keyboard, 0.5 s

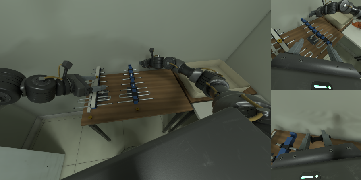R 64 511 691, -43 52 74, 86 0 50, 38. L -188 363 324, 59 53 61, 72 0 -70, 80. Base. Head -21 53. Camera 683, 0 80 60, 100 0 0

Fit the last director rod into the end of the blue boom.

R> a80 r23 s14 k1 e17 x37
